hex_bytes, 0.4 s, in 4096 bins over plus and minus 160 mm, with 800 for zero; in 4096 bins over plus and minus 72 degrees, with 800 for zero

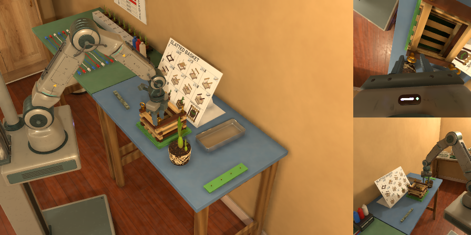R -100 1148 1280, 0 100 -1, 52 1 85, 42. Base. Camera 1298, -1 66 75, 100 2 0

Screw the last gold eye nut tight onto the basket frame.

7FE7FE8057FF7FD4C5FA5800800800
